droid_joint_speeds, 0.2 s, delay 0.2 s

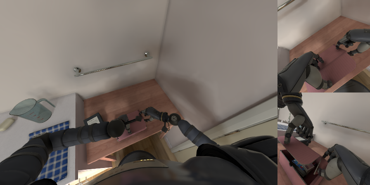R joints -12 34 -23 108 87 -29 -46, 388 -89 119, 12 59 -80, 72 51 48, 23, tips 15 21 124, 15 75 126, 7 44 72, -10 40 64, -21 39 58. L joints 39 29 -84 128 15 -94 100, 330 15 156, -18 -21 -96, -97 -11 20, 45, tips 15 -6 125, 15 -87 125, 6 -44 74, -10 -40 66, -21 -39 59. Torso joints 857. Base. Head -10 52. Camera 124 -13 761, 61 -11 -79, -17 -98 0

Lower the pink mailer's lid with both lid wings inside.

[0.38, 0.12, -0.08, -0.10, -0.05, -0.30, 0.10, 0.74, -0.001, -0.007, 0.000, 0.000, 0.010, 0.001, -0.005, 0.000, 0.009, 0.000, 0.001, 0.013, 0.000, 0.000, 0.000, 0.00, 0.01, 0.00, 0.00, 0.01, 0.01, 0.00, 0.54, 0.000, 0.000, 0.000, 0.000, 0.000, 0.000, 0.000, 0.000, 0.000, 0.000, 0.000, 0.000, 0.000, 0.000, 0.000, 0.000, 0.000, 0.000, 0.00, 0.00, 0.00]
